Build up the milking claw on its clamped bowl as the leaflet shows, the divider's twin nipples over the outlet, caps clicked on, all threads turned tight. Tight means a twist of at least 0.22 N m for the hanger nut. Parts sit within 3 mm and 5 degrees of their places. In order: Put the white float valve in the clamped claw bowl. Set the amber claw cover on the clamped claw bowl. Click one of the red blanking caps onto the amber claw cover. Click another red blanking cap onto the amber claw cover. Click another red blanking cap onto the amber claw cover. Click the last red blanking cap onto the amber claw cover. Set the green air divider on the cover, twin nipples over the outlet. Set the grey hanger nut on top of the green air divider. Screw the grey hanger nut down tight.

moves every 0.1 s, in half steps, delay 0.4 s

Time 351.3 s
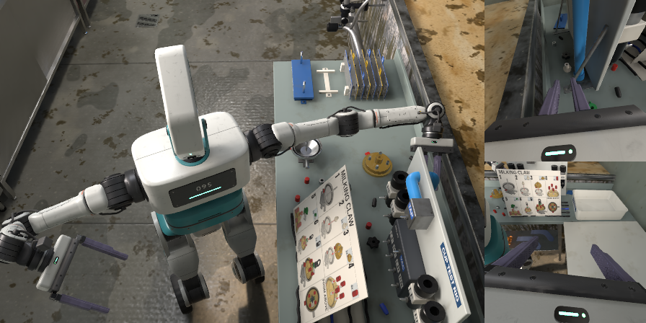C552 R408752357581558489482507402128e321767407 L644801455490558419401500512026e576767504

hold
L501502482
L498502460497500500500
L497502443497502500500
L498504434497502500500
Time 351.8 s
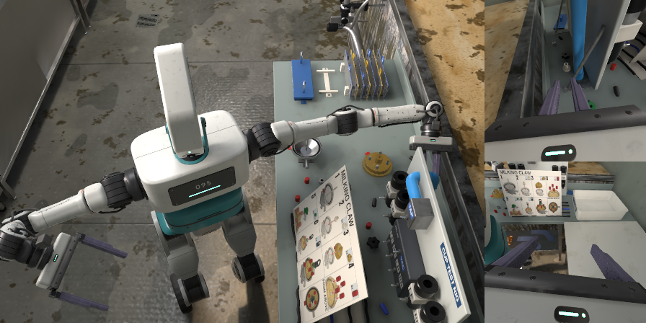C552 R407752358581558489482507402128e320767408 L644801456490557419401500512026e576767505

L498504428
L497508429496500502500
L496512442494500500500
L498516458
L498518469
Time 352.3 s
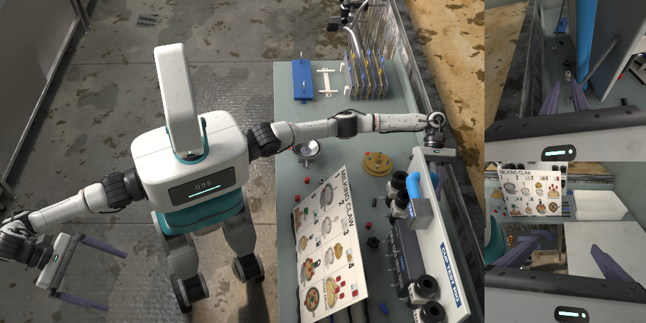C552 R407752358581558489481507402128e320767408 L643802442489556418401500513026e576769503

L497520473497502500500
L496522475
L496522478
L495522482
L496520483
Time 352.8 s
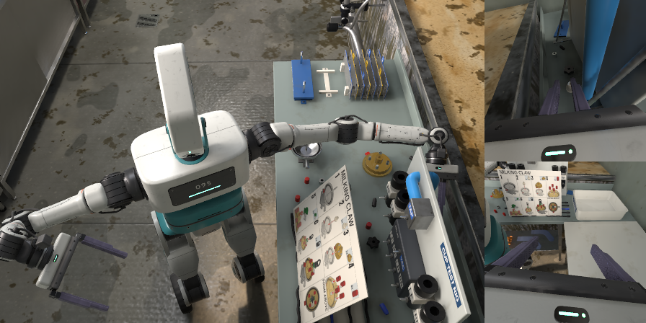C552 R407752358581558489482507402128e320767408 L642806429489554416401500513026e576773500

L498514490
hold
hold
hold
hold
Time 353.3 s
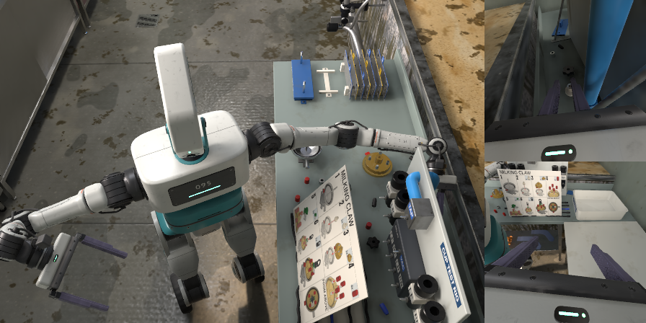C552 R407752358581558489482507402128e320767408 L641812423488553416401500514026e576776498

hold
hold
hold
L501500501
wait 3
L494506495497506500500
L488514489497512500500
L487518488500514500500
L487518488500512500500
